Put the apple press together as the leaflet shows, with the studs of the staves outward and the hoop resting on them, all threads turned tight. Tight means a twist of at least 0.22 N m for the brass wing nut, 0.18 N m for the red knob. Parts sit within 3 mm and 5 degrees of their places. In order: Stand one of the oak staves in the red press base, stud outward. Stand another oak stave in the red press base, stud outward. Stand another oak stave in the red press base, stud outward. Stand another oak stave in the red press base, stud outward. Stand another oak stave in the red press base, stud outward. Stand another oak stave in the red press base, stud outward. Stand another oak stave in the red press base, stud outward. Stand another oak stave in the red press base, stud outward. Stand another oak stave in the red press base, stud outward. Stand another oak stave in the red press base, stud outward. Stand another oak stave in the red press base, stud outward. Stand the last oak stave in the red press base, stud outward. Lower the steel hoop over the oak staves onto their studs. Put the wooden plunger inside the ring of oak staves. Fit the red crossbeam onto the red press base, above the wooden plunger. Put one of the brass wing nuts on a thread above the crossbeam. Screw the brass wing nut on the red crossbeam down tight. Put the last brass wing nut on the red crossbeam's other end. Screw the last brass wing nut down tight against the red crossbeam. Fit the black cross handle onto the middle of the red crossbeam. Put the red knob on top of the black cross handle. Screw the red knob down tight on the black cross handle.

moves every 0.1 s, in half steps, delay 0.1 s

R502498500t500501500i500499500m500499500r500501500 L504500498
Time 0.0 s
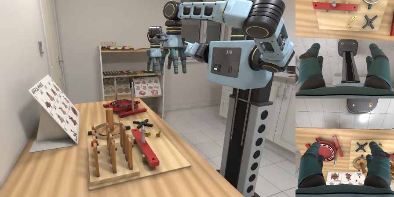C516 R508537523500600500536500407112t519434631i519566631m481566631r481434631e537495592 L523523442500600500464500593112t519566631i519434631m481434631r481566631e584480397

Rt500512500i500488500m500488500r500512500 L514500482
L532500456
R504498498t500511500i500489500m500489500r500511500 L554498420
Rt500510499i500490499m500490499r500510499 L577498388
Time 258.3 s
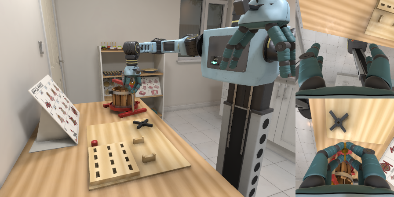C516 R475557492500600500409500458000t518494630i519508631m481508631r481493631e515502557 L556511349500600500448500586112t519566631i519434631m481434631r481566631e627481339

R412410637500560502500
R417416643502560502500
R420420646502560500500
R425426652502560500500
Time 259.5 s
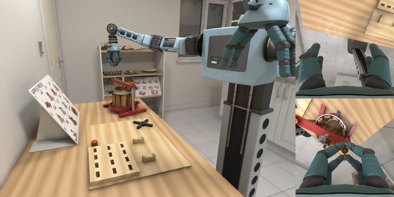C516 R440532562500600498411501545000t518494630i519508631m481508631r481493631e513498555 L556511349500600500448500586112t519566631i519434631m481434631r481566631e627481339

R498582541504516501500
R501552518
R503528508502504502500
hold
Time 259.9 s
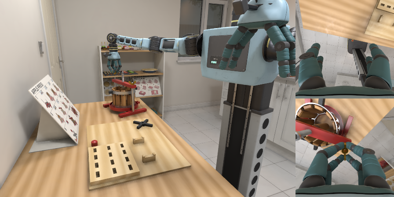C516 R438545571501600499416501555000t518494630i519508631m481508631r481493631e512500555 L556511349500600500448500586112t519566631i519434631m481434631r481566631e627481339

hold
hold
hold
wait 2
R504496497
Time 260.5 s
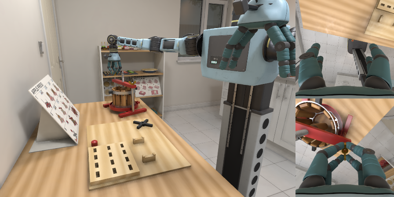C516 R438546571500600500417500555000t518494630i519508631m481508631r481493631e513500555 L556511349500600500448500586112t519566631i519434631m481434631r481566631e627481339

Rt500510495i500481490m500480489r500518490
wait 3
R504502497
R504506497
R504508497
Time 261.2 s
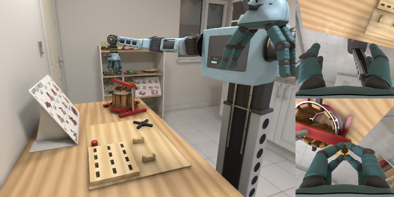C516 R438546571500600500417500555000t518493631i519508631m481507631r481493631e513500555 L556511349500600500448500586112t519566631i519434631m481434631r481566631e627481339

R504508499
R504508499
R504510499
R504510499
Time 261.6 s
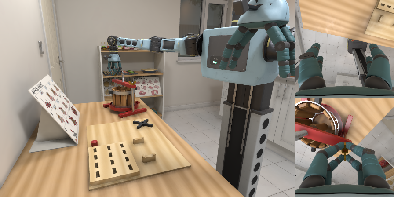C516 R438548571500600500417500555000t518493631i519508631m481507631r481493631e513500556 L556511349500600500448500586112t519566631i519434631m481434631r481566631e627481339

R504510499
R502510500
R502510500
R504510499
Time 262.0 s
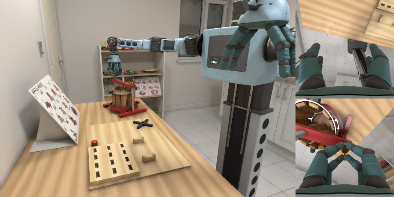C516 R438550571500600500417500555000t518493631i519508631m481507631r481493631e513501556 L556511349500600500448500586112t519566631i519434631m481434631r481566631e627481339

R504510499
hold
hold
hold
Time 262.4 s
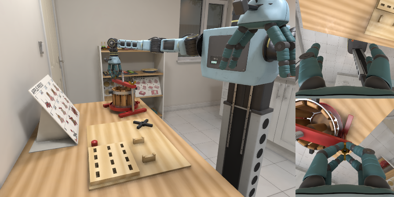C516 R438552571500600500417500555000t518493631i519508631m481507631r481493631e514501556 L556511349500600500448500586112t519566631i519434631m481434631r481566631e627481339

hold
hold
hold
R504496499500548502500t500518491i500472482m500471480r500528482
R504496499500594502500t500525484i500462470m500461468r500538470
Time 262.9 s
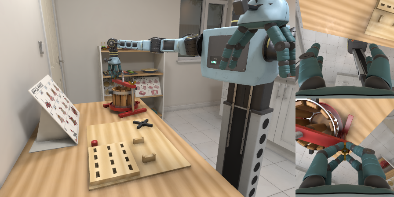C516 R438552571500600500417500556000t518493631i519508631m481507631r481493631e514501556 L556511349500600500448500586112t519566631i519434631m481434631r481566631e627481339

R504496497500634502500t500526483i500462469m500461466r500538469
R504496497500648500500
R504496497500654500500r500538469
R504496497500656500500
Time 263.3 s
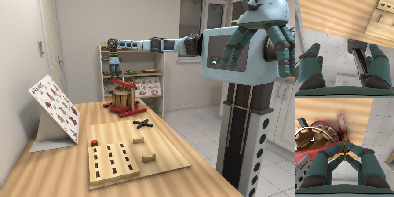C516 R438552571500600500471500596000t518494630i519507630m481507631r481493631e514501556 L556511349500600500448500586112t519566631i519434631m481434631r481566631e627481339

R504496497500658500500
R504496499500658502500
R502496500500656502500
R502496500500656502500
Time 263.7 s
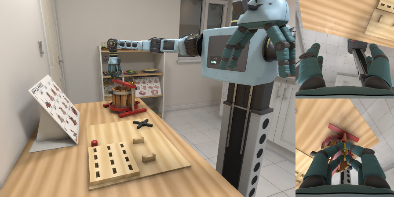C516 R438552571500600500553500585000t518494630i519507630m481507631r481493631e514501556 L555511349500600500448500586112t519566631i519434631m481434631r481566631e627481339

R502496500500656500500
R502496500500658500500
R502496500500658500500
R502496500500656500500
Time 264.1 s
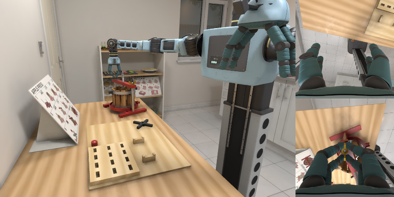C516 R438552571500600500599500517000t518494630i519507630m481507631r481493631e513502555 L556511349500600500448500586112t519566631i519434631m481434631r481566631e627481339

R502496500500656500500
R502496500500656500500
R504496501500656500500
R504496501500658500500
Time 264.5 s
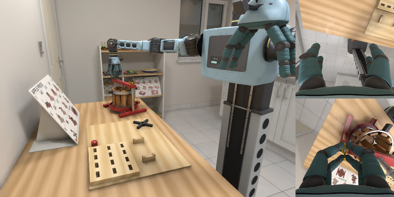C516 R438552571500600500578500437000t518494630i519507630m481507631r481493631e513502555 L556511349500600500448500586112t519566631i519434631m481434631r481566631e627481339

R504496501500658500500
R504496501500658500500
R504496501500656500500
R504496501500656500500
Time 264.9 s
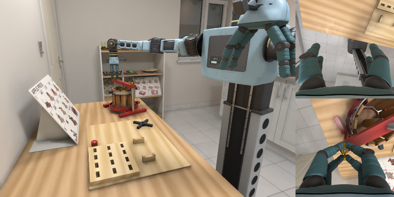C516 R438552571500600500503500400000t518494630i519507630m481507631r481493631e513502555 L556511349500600500448500586112t519566631i519434631m481434631r481566631e627481339

R504496499500656500500
R504496499500656500500
R504496499500658500500
R506496499500650500500t500520489i500470479m500468477r500531478
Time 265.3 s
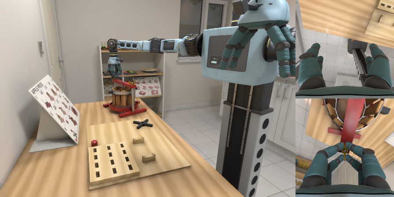C516 R438553571500600500427500431000t518494630i519507630m481507631r481493631e513502556 L556511349500600500448500586112t519566631i519434631m481434631r481566631e627481339

R506494499500610500500t500507497i500489495m500488494r500512495
R504492499500564500500t500499500i500501500m500501500r500499500
R504482499t500497500i500503500m500503500r500497500e498492500
R504472499500502500500t500495500i500505500m500504500r500495500
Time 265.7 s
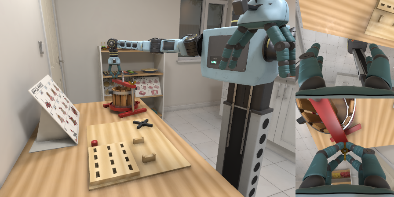C516 R438552571500600500402500482001t518492631i519509631m481509631r481492631e514502556 L555511349500600500448500586112t519566631i519434631m481434631r481566631e627481339

R504466499500462500500t500483499i500517499m500517499r500482499
R504470497500420500500t500478500i500520500m500523499r500479500
R502480498500388500500t500483500i500516500m500517500r500483500
R502488498500372500500t500493500r500491500
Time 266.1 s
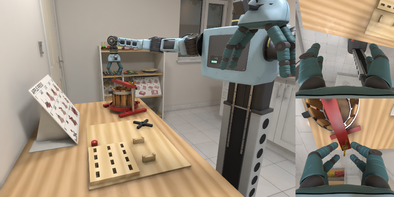C516 R438548571500600500408500461035t518474631i519524631m481526631r481476631e513501556 L556511349500600500448500586112t519566631i519434631m481434631r481566631e627481339

R500494498500368498500m500502500
R500494498500366498500
R500494498499366496500
R502494498499366494500
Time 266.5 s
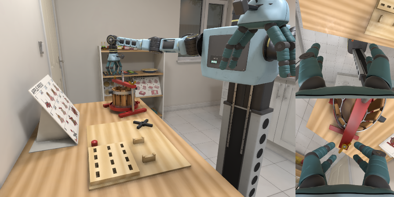C516 R438547571501600500457500410043t518470631i519529631m481530631r481470631e512501554 L556511349500600500448500586112t519566631i519434631m481434631r481566631e627481339

R501496496501366492500
R501496496500366490500
R499496496504364489500
R500494498508364487500
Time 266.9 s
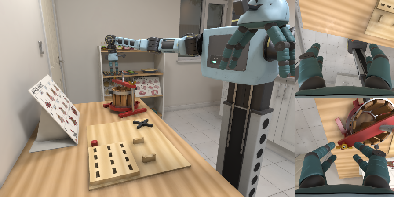C516 R438546571505600501528500404044t518470631i519530631m481530631r481470631e509501551 L556511349500600500448500586112t519566631i519434631m481434631r481566631e627481339

R499492496512364486500
R501492496516366487500
R501492496522366488500
R503492495527366490500
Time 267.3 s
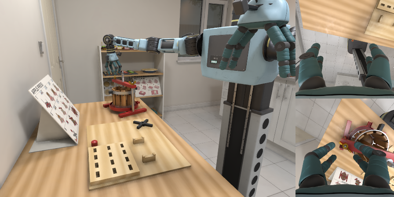C516 R437546570507599513585501448044t518470631i519530631m481530631r481470631e508501550 L556511349500600500448500586112t519566631i519434631m481434631r481566631e627481339

R505492495534366495500
R505492495536366500500
R507492495542366508500e588478571
R509494494541374514500e595478566 Le496506499
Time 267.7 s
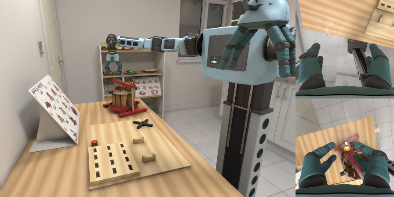C516 R437544571493594532598501519044t518470631i519530631m481530631r481470631e516500558 L556511349500600500448500586112t519566631i519434631m481434631r481566631e627481339

R509496494528408512500
R507498495515446508500
hold
R502500498
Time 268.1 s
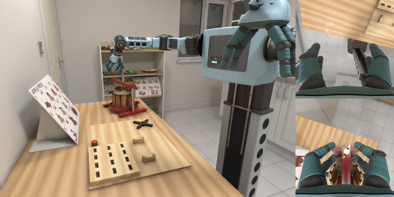C516 R437544570470588538578500563044t518470631i519530631m481530631r481470631e528497566 L556511349500600500448500586112t519566631i519434631m481434631r481566631e627482338

hold
hold
R504510501498502500500
R504522501
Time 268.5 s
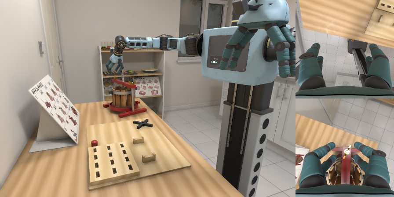C516 R437544570469587537577500564044t518470631i519530631m481530631r481470631e529497567 L556511349500600500448500586112t519566631i519434631m481434631r481566631e627482338

R502530502
R501528496
R497518478
R490508461
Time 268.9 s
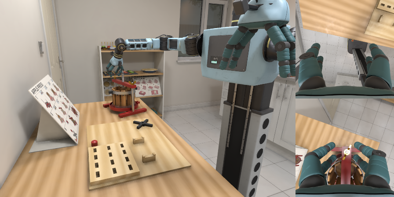C516 R437548570470588537577500563044t518470631i519530631m481530631r481470631e529497566 L556511349500600500448500586112t519566631i519434631m481434631r481566631e627482338

R474502453
R459500458
R448500480
R444498503
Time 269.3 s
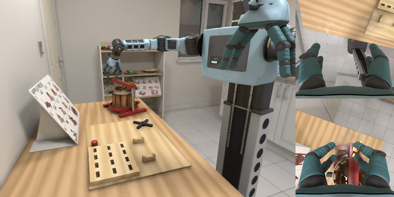C516 R432549564470588537577500563044t518470631i519530631m481532631r481470631e524498564 L556511349500600500448500586112t519566631i519434631m481434631r481566631e627482338

R449498526m500497500
R463498544m500496500
R487500557m500495500
R512500561
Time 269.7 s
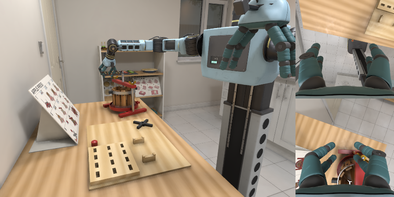C516 R425549567470588537577500563044t518470631i519530631m481530631r481470631e517500559 L556511349500600500448500586112t519566631i519434631m481434631r481566631e627482338

R537498553
R554498536m500502500
R562500510m500505500
R563500486m500507501
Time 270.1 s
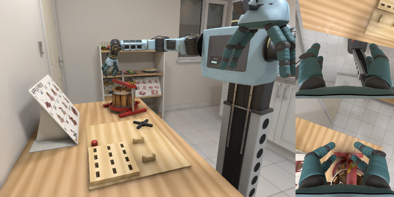C516 R429549575469588537577500563044t518470631i519530631m481524630r481470631e521499562 L556511349500600500448500586112t519566631i519434631m481434631r481566631e627482338

R551500464m500508501
R532500446m500507501
R506500438
R480498440m500502500
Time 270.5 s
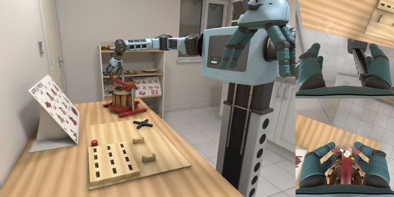C516 R436549570469587537577500563044t518470631i519530631m481533631r481470631e528497566 L556511349500600500448500586112t519566631i519434631m481434631r481566631e627482338

R459498456m500499500
R446498476m500497500
R444498503m500495499
R449498526m500493499
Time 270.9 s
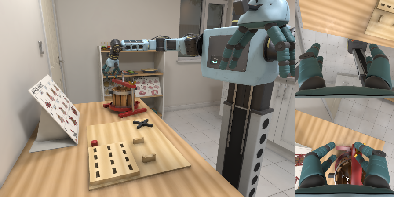C516 R430549563470588537577500563044t518470631i519530631m481537632r481470631e522499563 L556511349500600500448500586112t519566631i519434631m481434631r481566631e627482338

R467498546m500492499
R485500557m500488499
R506504562m500485499
R526506559m500483499
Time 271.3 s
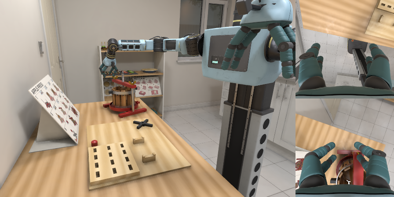C516 R426548569471588537578500563044t518470631i519530631m481539631r481470631e517500559 L557511348500600500448500586112t519566631i519434631m481434631r481566631e627482338

R539510544m500484499
R552514524
R556512495m500499502
R552510468m500508505e538492524
